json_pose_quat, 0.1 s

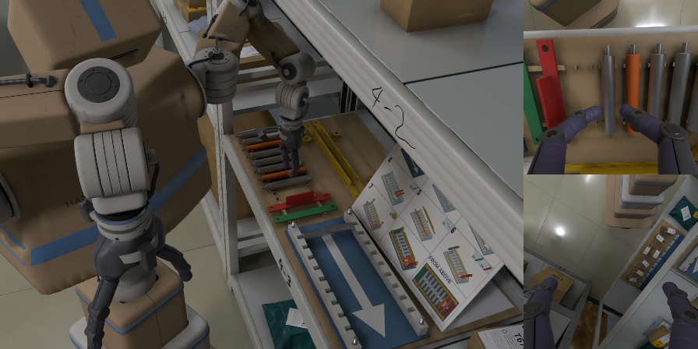R 367 -179 453, 0 0 -100, 0 100 0, 126, tips 0 -74 146, 0 74 147. L 29 536 69, 0 0 -100, -88 48 0, 21, tips 0 19 146, 0 -19 146. Base. Camera 783 -410 1046, -52 57 -64, 74 67 0
{"right": {"position": [0.367, -0.179, 0.453], "rotation": [0.001, 0.000, -1.000, 0.001], "gripper": 0.126, "thumb": [0.000, -0.074, 0.146], "index": [0.000, 0.074, 0.147]}, "left": {"position": [0.029, 0.536, 0.069], "rotation": [0.000, 0.509, -0.861, -0.002], "gripper": 0.021, "thumb": [0.000, 0.019, 0.146], "index": [0.000, -0.019, 0.146]}, "base": [0.000, 0.000, 0.000]}

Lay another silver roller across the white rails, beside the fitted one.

{"left": {"position": [0.029, 0.536, 0.060]}}
